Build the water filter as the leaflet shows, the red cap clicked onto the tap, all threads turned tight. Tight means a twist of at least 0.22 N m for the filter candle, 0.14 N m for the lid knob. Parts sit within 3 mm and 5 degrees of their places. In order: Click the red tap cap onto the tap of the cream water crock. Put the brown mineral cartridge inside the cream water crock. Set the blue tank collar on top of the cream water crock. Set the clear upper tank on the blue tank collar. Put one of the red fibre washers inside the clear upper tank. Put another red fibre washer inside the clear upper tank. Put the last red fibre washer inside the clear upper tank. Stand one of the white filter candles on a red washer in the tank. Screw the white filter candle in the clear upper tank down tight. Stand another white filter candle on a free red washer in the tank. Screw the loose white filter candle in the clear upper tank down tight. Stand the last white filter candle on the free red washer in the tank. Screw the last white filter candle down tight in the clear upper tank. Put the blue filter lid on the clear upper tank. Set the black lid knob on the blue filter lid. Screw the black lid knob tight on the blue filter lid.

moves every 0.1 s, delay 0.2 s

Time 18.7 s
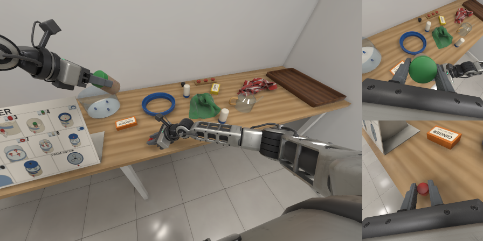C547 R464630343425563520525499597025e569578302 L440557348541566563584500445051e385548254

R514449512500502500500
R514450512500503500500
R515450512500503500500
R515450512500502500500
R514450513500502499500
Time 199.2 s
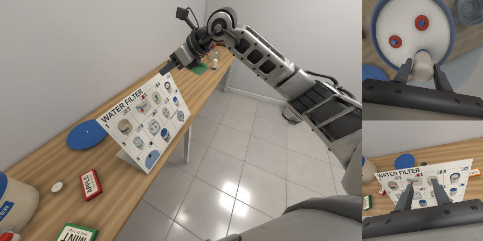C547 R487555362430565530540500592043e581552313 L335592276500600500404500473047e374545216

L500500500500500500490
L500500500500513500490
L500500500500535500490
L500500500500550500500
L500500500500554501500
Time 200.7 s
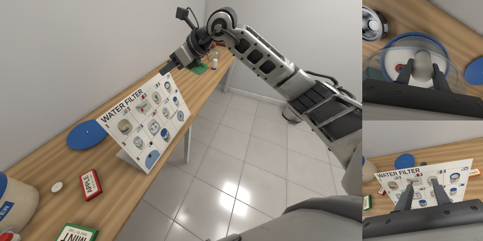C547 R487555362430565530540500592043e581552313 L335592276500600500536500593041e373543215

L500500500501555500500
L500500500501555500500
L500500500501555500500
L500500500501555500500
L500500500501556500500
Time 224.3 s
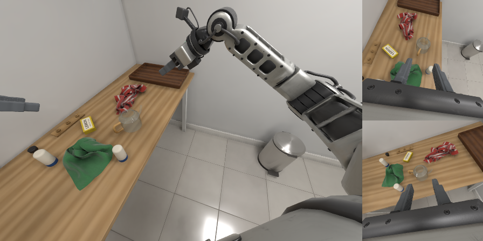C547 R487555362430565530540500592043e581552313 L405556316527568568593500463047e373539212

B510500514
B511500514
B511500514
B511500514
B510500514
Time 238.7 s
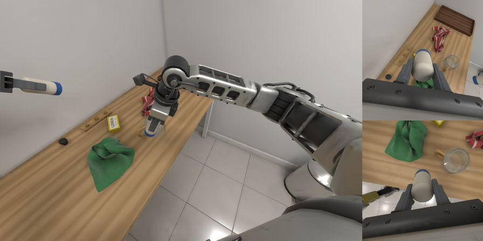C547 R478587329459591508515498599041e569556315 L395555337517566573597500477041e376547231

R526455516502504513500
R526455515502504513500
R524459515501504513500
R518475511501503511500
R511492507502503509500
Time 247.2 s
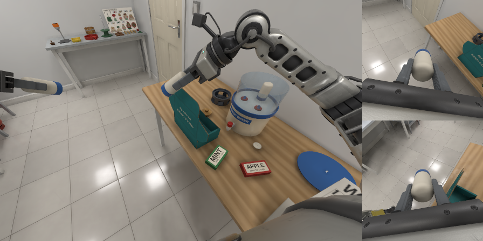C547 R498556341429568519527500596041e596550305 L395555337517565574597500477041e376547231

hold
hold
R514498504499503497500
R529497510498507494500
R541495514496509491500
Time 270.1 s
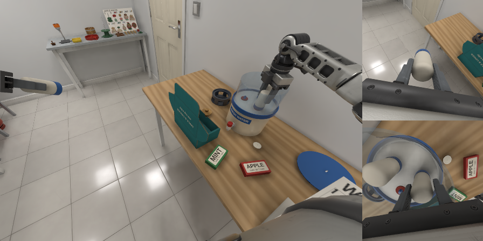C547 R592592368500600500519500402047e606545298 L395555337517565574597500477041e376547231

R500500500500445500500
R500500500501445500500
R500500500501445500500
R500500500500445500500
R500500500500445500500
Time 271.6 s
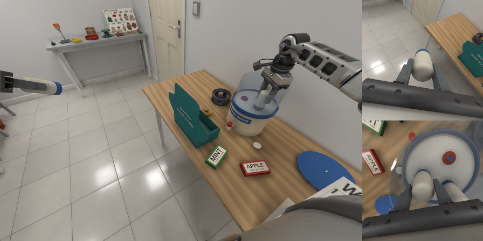C547 R592592368500600500492500600047e607542298 L395555337517565574597500477041e376547231

R500500500501445500500
R500500500501445500500
R500500499500445500500
R500500500500448499500
R501500500500468499500
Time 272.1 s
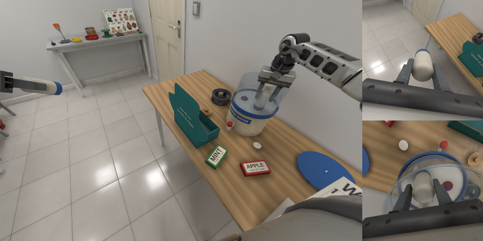C547 R592592368499600500410499543047e607542298 L395555337517565574597500477041e376547231

R501499500500489500500
hold
R500500500
R500500500500500500460
R500500500500500500460
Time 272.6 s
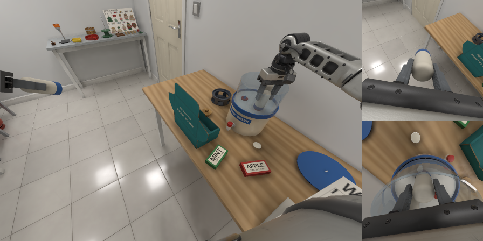C547 R592592368500600500400500495047e607541298 L395555337517565574597500477041e376547231

R500500500500500500490
R500500500500500500490
R500500500500504500490
R500500500500523500500
R500500500500544500500
R500500500500553500500
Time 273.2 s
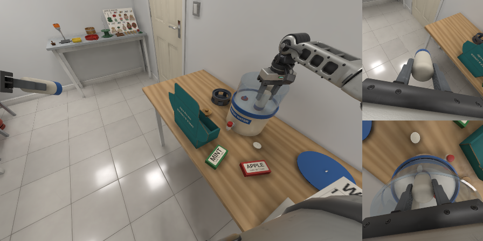C547 R592592368500600500400500496041e607541298 L395555337517565574597500477041e376547231

R500500500500555500500
R501500500500556500500
R501500500500556500500
R501500500500555500500
R500500500500555500500
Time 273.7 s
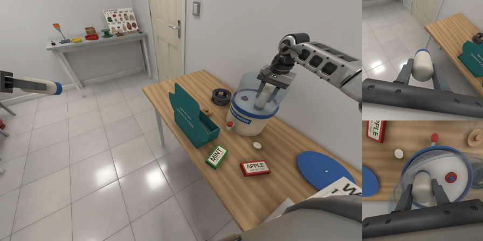C547 R592592368500600500439500579041e607542298 L395555337517565574597500477041e376547231

R501500499500555501500
R501500499500555501500
R500500499500555501500
R500500500500556501500
R500500500500556501500
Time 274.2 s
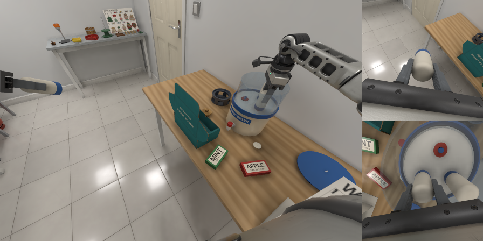C547 R592592368500600500538500593041e607543298 L395555337517565574597500477041e376547231

R500500499500555501500
R499500499500555501500
R499500499500555501500
R499500499500555501500
R499500499500555501500
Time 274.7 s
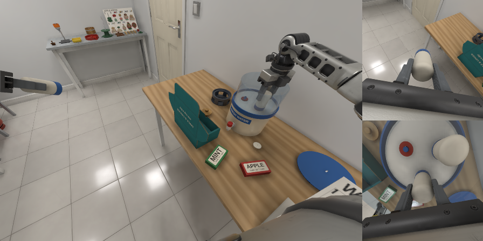C547 R592592368500600500599500514041e606544298 L395555337517565574597500477041e376547231

R499500499500555501500
R498500499500555501500
R498500500500555500500
R498500500500555500500
R499500500500555500500
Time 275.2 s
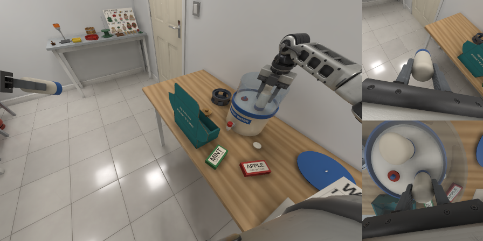C547 R592592368500600500562500421041e606545298 L395555337517565574597500477041e376547231

R499500500500555500500
R499500500500556500500
R500500500500556500500
R500500501500555500500e500499500
R500500501500551500500
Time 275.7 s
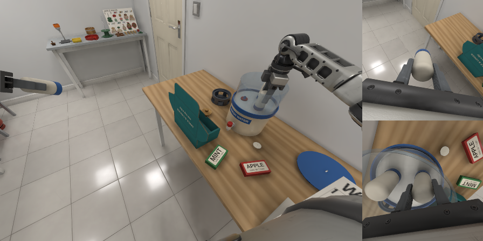C547 R592592368500600500463500407041e605547298 L395555337517565574597500477041e376547231

R500500500500532500500
R500500500500512500500
hold
hold
R501500500500500500510
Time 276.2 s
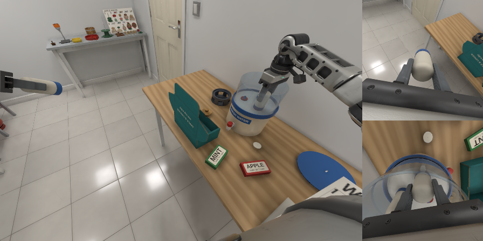C547 R592592368500600500412500453041e605547298 L395555337517565574597500477041e376547231

R501500500500500500506
hold
hold
R500500500500496500500
R500500500500477500500
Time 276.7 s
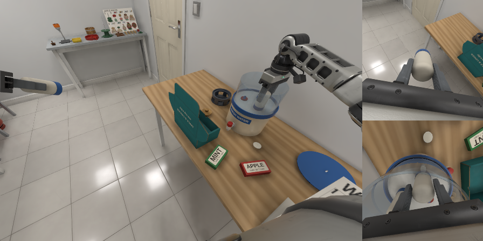C547 R592592368500600500412500453047e605547298 L395555337517565574597500477041e376547231

R500500500500456500500
R500500500501446500500
R500500500501445500500
R500500500500445500500
R500500500500445500500
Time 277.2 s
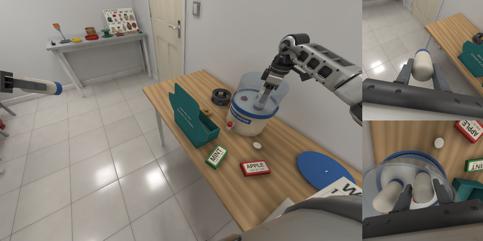C547 R592592368500600500449500414047e606546298 L395555337517565574597500477041e376547231

R500500500500445500500
R500500500500445500500
R500500500500445500500
R500500499500445500500
R500500500501445500500
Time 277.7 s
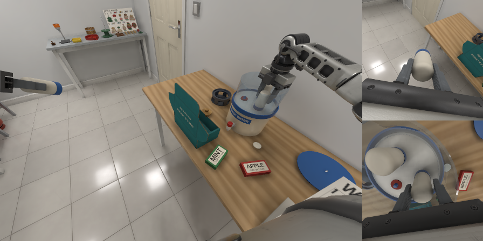C547 R592592368499600500548500413047e606545298 L395555337517565574597500477041e376547231

R500500500501444500500
R500500500500444500500
R500500500500445500500
R500500500500445500500
R500500500501445500500
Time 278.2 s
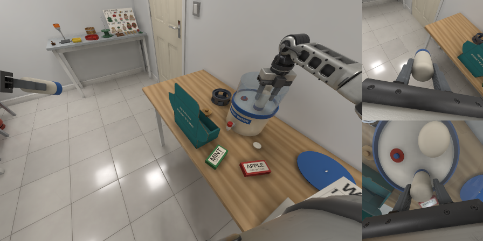C547 R592593368500600500600500498047e606544298 L395555337517565574597500477041e376547231

R500500500501445500500
R500500500500445500500
R500500500500445500500
R500500500500445500500
R500499500500445500500
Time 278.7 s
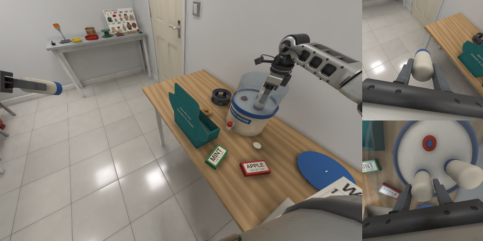C547 R592593368500600500561500580047e607543298 L395555337517565574597500477041e376547231

R500500500500445500500
R500500500500444500500
R500500500500444500500
R500500500501445500500
R500500500501445500500
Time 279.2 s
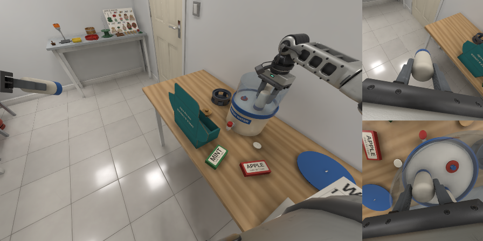C547 R592593368500600500452500588047e607542298 L395555337517565574597500477041e376547231

R500500500500445500500
R500500500500449499500
R500500500500468499500
R501500500500489500500
hold
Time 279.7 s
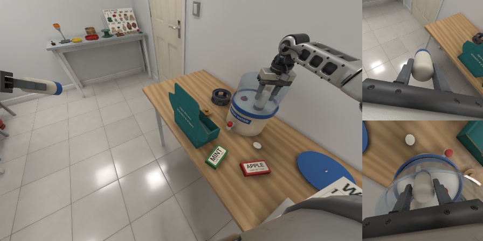C547 R592593368500600500400500505047e607541298 L395555337517565574597500477041e376547231

R500500500500500500500
R500500500500500500460
R500500500500500500460
R500500500500500500460
R500500500500500500490
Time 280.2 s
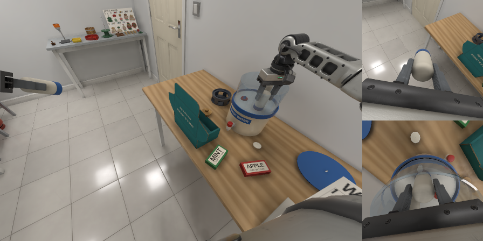C547 R592593368500600500400500495045e607541298 L395555337517565574597500477041e376547231

R500500500500504500490
R500500500500523500490
R500500500500544500500
R500500500500553500500
R501500500500554500500
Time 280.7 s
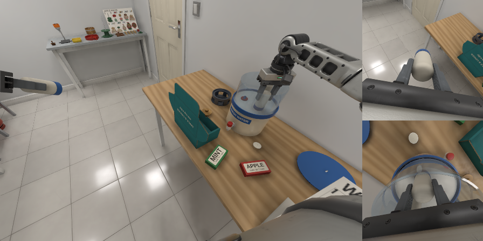C547 R592593368500600500400500510041e607542298 L395555337517565574597500477041e376547231

R501500499500554500500
R501500499500555500500
R500500500500555500500
R500500500500555501500
R500500500500554501500
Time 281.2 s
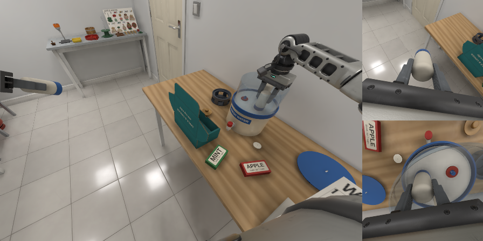C547 R592593368500600500456500590041e607542298 L395555337517565574597500477041e376547231

R500500500500554501500
R500500500500555501500
R500500499500555501500
R500500499500555501500
R499500500500554501500
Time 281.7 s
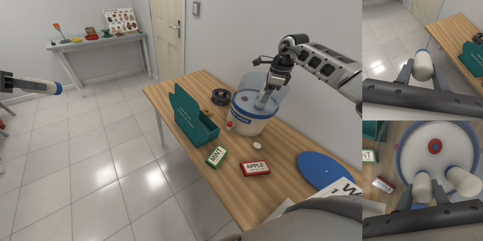C547 R592593368500600500554500584041e607543298 L395555337517565574597500477041e376547231

R499500500500554501500
R499500500500555501500
R499500500500555501500
R499500500500555501500
R499500500500554501500
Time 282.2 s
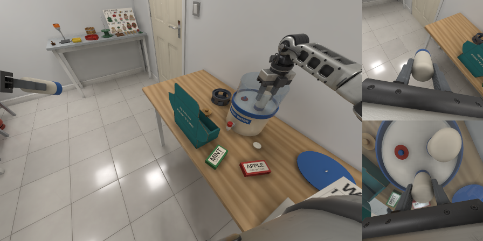C547 R592593368500600500600500497041e606544298 L395555337517565574597500477041e376547231

R499501500500550500500
R500505500500532500500
R500509500501515500500
R500510500500523500500
R500510500500537500500
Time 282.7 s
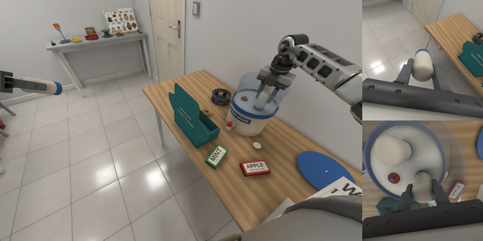C547 R592593368500600500563500422041e606546298 L395555337517565574597500477041e376547231

R500510500500528501500
hold
hold
R500509500500501500500
hold
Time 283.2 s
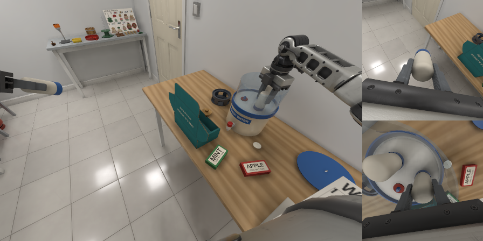C547 R592593369500600500525500403041e606546298 L395555337517565574597500477041e376547231

hold
R500509500499503500500
R500509500499505501500
hold
R500508500500502500500
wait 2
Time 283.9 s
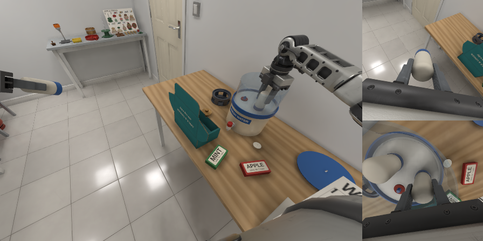C547 R592593369500600500521500402041e606546298 L395555337517565574597500477041e376547231

R500508500500503500500
R500508500500505500500
hold
hold
R500504500
R500501500
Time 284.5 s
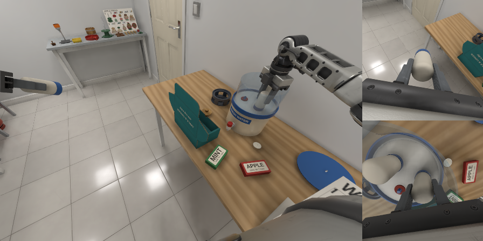C547 R592593368500600501518501402041e606546298 L395555337517565574597500477041e376547231

R502500501500498500500
R503500502500494500500
R503500502
R501500501500498500500
hold
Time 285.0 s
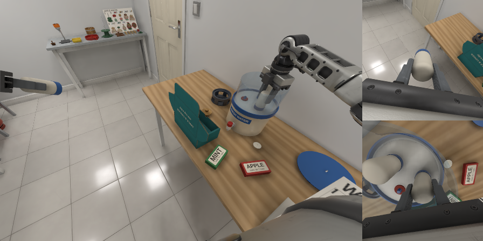C547 R593593369500600500522500402041e606546298 L395555337517565574597500477041e376547231

hold
R500500500500499500510
R500500500500499500506
hold
hold
hold
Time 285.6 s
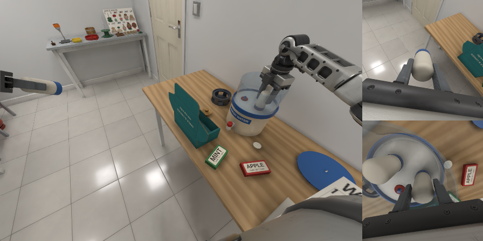C547 R593593369500600500523500403047e606546298 L395555337517565574597500477041e376547231

hold
R500486500
R500471500501500500500
R500460501503498500500
R500458502506496499500
R501468503511493499500
R500481503514491499500
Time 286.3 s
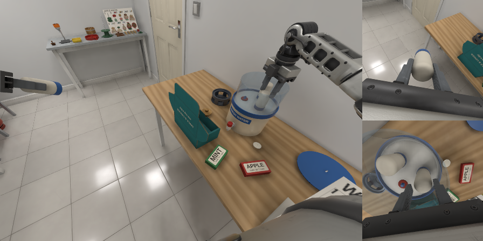C547 R593582369500600503524502403047e606543298 L395555337517565574597500477041e376547231

R498487503515489498500
R496489504514488498500
R492489504513487498500
R488490504511486497500
R484492504509485496500
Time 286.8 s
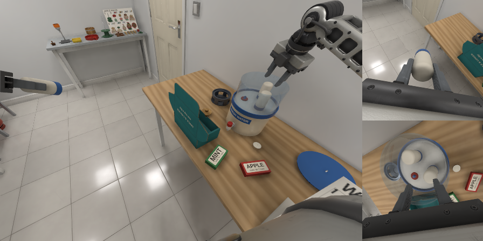C547 R592570371501596527541524412047e613539291 L395555337517565574597500477041e376547231

R481493504508484496500
R479494503507483496500e502495498
R478494502507483495500e501497499
R478493503507483495500
R478494503507483495500
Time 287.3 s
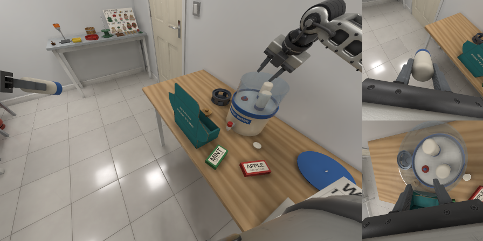C547 R583566373497590543566534433047e616537287 L395555337517565574597500477041e376547231

R478494503507484496500
R477494502507484496500
R477494503507483495500
R478494503507483495500
R478494502507483495500
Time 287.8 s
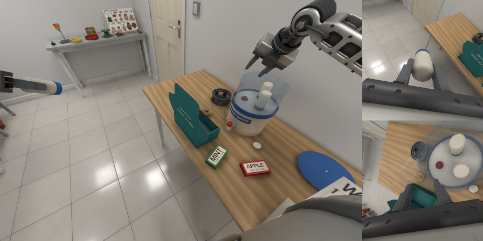C547 R570562374490584553586534463047e615538289 L395555337517565574597500477041e376547231

R478494502507484495500
R477494502507484496500
R477494502507483496500
R477493502507483495500
R477494502507483495500
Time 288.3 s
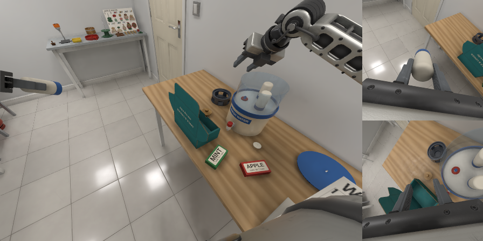C547 R558559376480578559596528496047e613539291 L395555337517565574597500477041e376547231

R478494502507484495500
R478494501506484495500
R477494501507483496500
R477494501507483496500
R478494501507484495500
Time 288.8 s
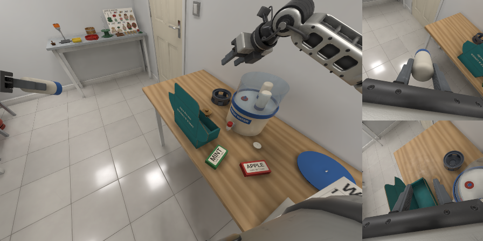C547 R546556377468573560594516530047e610541295 L395555337517565574597500477041e376547231

R478494501507483495500
R480497501507483496500
R483501500506484498500
R489506499505486500500
R495508499503489502500
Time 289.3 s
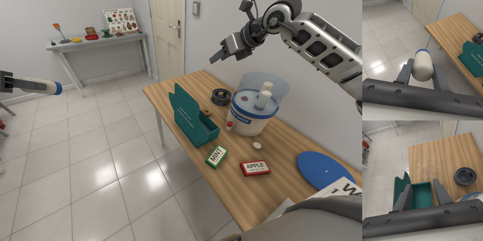C547 R533553377455569557580503560047e606542299 L395555337517565574597500477041e376547231

R499505500502494502500
hold
hold
B499500499
B495500490
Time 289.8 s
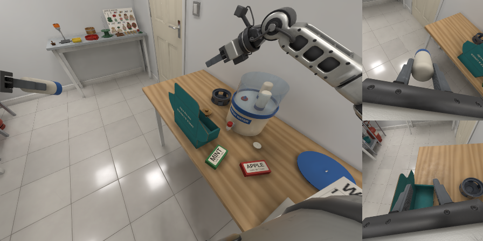C547 R530555377445565553569500572047e606544298 L395555337517565574597500477041e376547231

B489500473
R503500499 L502499499 B482501455
L503499500 B478501444
B476501440
R500500499 B477501443
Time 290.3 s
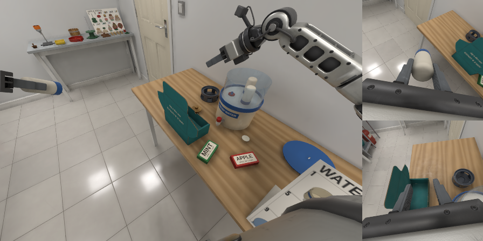C547 R531556377445565553569500572047e604544301 L395555337517565574597500477041e375547229

B482501454
B489501470
R498500501 L498500500 B496500487
R497501502 L497501500 B500500491
B501500480
